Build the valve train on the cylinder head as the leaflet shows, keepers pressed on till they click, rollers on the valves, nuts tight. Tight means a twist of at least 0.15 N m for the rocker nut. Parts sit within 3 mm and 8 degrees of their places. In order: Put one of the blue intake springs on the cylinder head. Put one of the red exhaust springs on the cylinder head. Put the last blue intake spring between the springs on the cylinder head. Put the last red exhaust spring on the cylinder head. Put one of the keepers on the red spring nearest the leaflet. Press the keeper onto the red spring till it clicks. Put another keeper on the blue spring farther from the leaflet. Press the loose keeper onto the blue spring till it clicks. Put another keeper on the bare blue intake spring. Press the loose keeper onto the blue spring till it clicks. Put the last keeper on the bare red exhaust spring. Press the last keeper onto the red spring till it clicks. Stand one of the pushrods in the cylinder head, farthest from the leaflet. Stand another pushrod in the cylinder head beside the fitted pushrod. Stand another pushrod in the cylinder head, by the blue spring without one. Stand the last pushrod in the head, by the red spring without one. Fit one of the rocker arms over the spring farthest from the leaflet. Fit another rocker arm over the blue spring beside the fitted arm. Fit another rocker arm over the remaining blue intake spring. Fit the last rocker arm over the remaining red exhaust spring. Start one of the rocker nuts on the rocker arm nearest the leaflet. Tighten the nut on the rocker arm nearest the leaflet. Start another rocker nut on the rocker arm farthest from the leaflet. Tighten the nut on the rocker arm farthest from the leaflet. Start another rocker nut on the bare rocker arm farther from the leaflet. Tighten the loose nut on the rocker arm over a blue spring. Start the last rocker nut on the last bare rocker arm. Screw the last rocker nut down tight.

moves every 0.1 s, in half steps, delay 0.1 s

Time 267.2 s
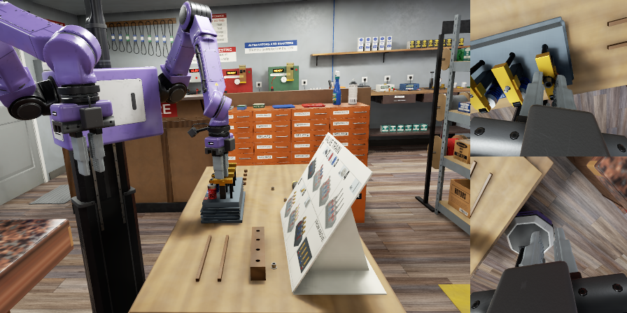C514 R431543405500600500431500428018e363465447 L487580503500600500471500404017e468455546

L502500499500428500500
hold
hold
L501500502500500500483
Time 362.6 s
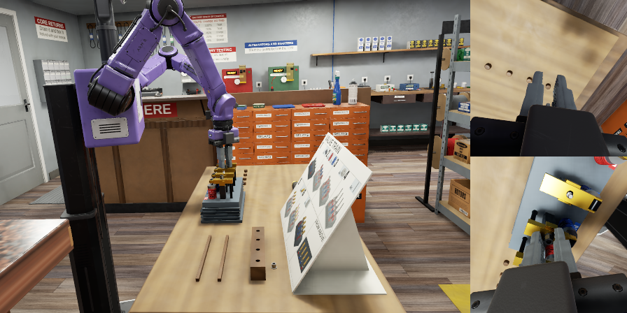C514 R489580533500600500425500434017e457456498 L479571620500600500487500599017e423480672

R500500500500362500500e529530429
R500500500500362500500
R500500500500362500500
R500500500500362500500e525544430
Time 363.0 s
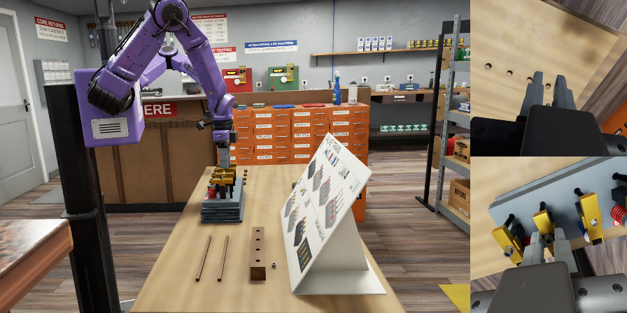C514 R489580533500600500495500400017e462461487 L479571620500600500487500599017e423480672

R500500500500362500500
R500500500500362500500
R500500500500360500500e518550442
R500500500500360500500
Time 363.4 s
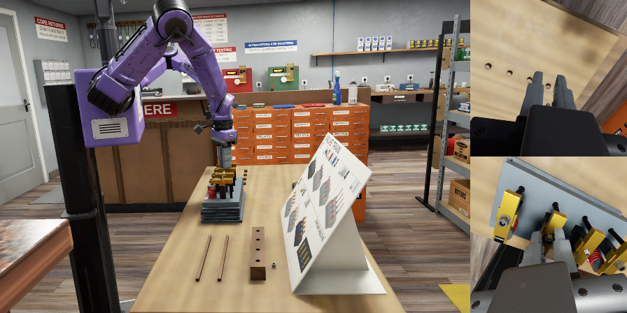C514 R489580533500600500568500427017e465468476 L479571620500600500487500599017e423480672

R500500500500360500500e516552448
R502500499500362500500
R500500500500362500500
R500500500500362500500e509546463
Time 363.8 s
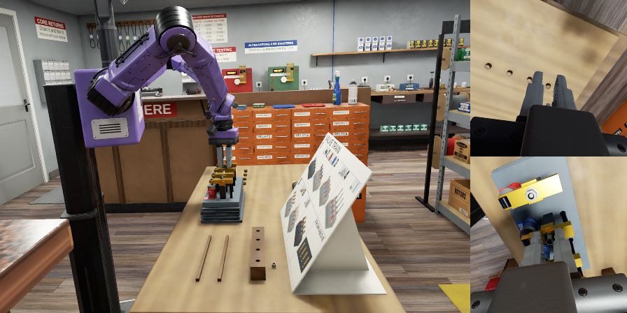C514 R489580533500600500600500499017e467476468 L479571620500600500487500599017e423480672

R500500500500360500500
R500500500502360499500
R500500500502360499500e505542472
R500500500500384500500
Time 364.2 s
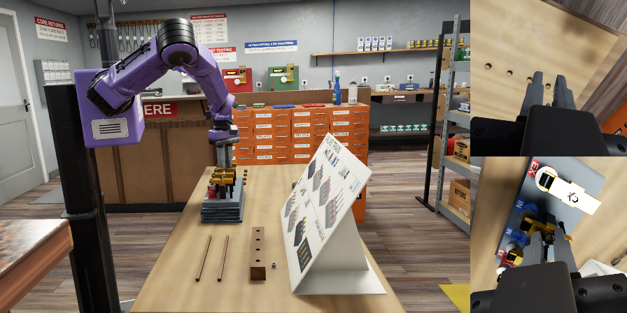C514 R490580533500600500570500571017e468484463 L479571620500600500487500599017e423480672

R500500500500428500500
R500500500500468500500
hold
R498500501500498500483
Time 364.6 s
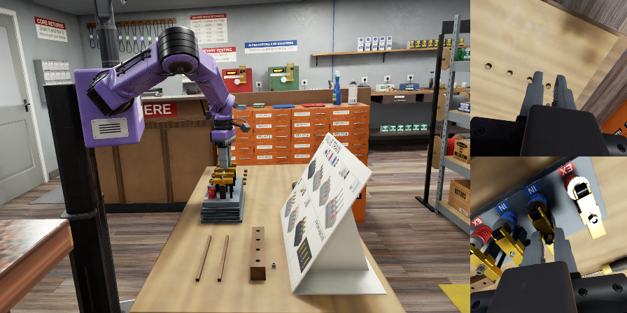C514 R490580533500600500535500594017e469486461 L479572620500600500487500599017e423480672

hold
R500500500
hold
hold
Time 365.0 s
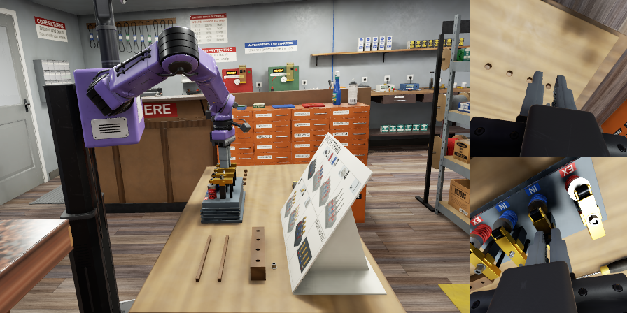C514 R490580533500600500534500594009e469486462 L479571620500600500487500599017e423480672

hold
R500500500500546500500
R500500500500592500500e497478514
R500500500500630500500
R500500500500640500500e495462528
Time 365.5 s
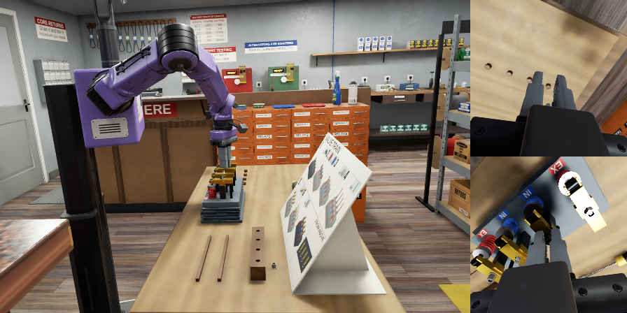C514 R490580533500600500561500580009e469484462 L479571620500600500487500599017e423480672

R500500500500642500500
R500500500500644500500e494458533
R500500500500644500500
R500500500498644501500e491456540
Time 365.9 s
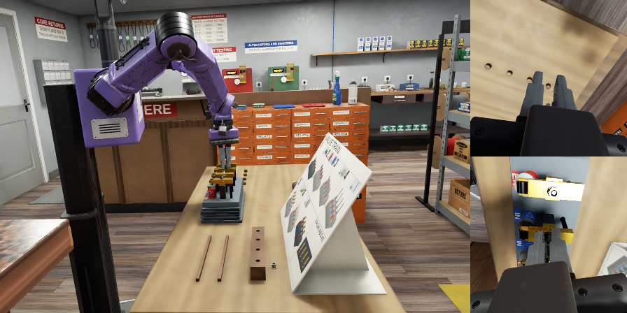C514 R490580533500600501600500499009e467476468 L479571620500600500487500599017e423480672

R500500500498644501500
R500500500498644501500e486452551
R500500500500642500500
R500500500500642500500
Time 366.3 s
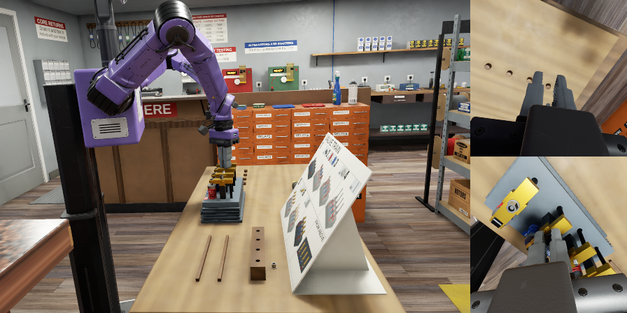C514 R490580533500600500567500426009e465468477 L479571620500600500487500599017e423480672

R500500500500642500500e479454565
R498500501500644500500
R498500501498644501500e475462570
R498500501498644501500
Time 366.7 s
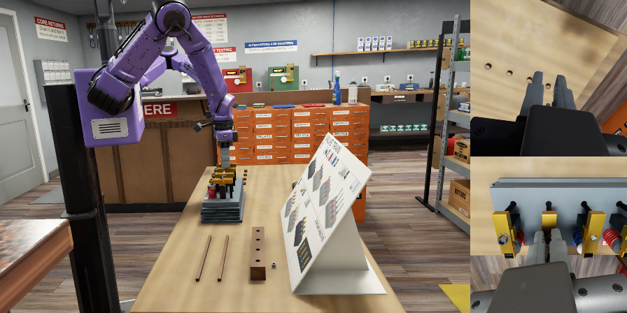C514 R490580533500600500491500400009e461460488 L479572620500600500487500599017e423480672

R498500501498642501500e474470571
R498500501499638498500
R498500501499618498500
R498500501499594498500e483488546
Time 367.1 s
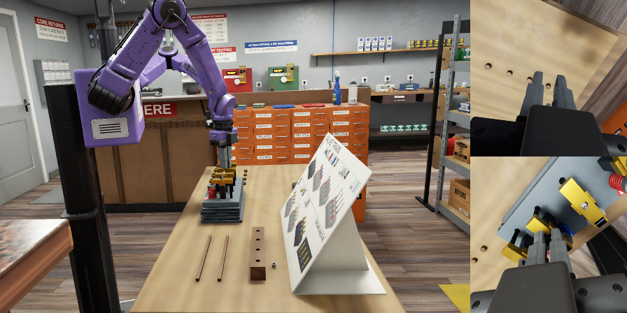C514 R490580533500600500423500437009e457455500 L479571620500600500487500599017e423480672

R498500501500574500500
R498500501500566500500
R498500501500564500500
R498500501500564500500
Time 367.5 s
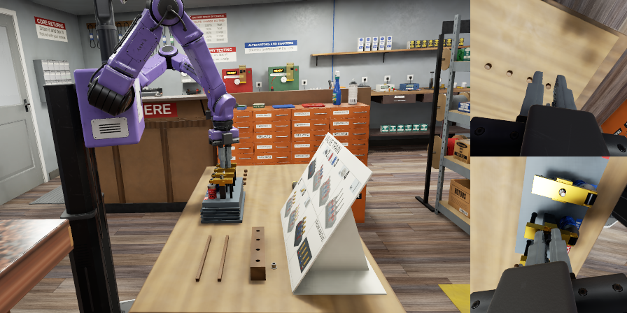C514 R490580533500600500404500473009e454454505 L479571620500600500487500599017e423480672

R500500500500564500500
R500500500500562500500
R500500500500552500500
R500500500500488500500
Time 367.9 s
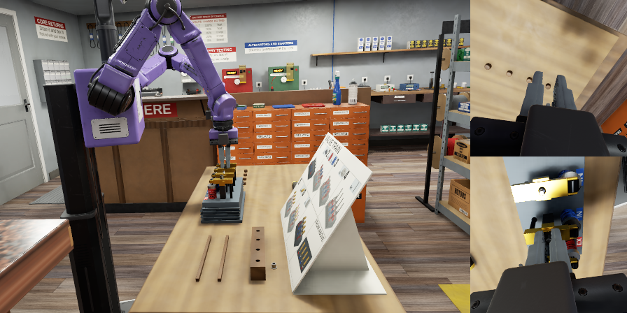C514 R490580533500600500400500508010e453454509 L479572620500600500487500599017e423480672

hold
hold
hold
hold
